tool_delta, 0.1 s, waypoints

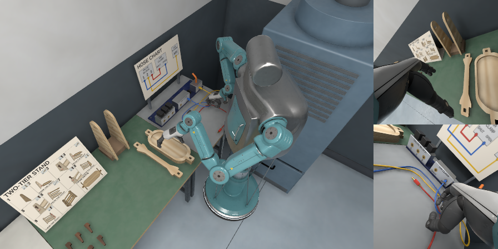R 180 1244 1134, 1 100 -5, -88 3 48, 12, tips 18 27 106, 17 66 107, 6 43 74. L -85 1029 683, 0 100 0, 99 0 13, 96, tips 15 12 123, 21 -106 124, 4 -106 125. Base. Camera 1315, 0 79 62, 100 0 0

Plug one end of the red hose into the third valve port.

R500492505497500509501t500500499i500500500m500500500 L500500500 B500499500
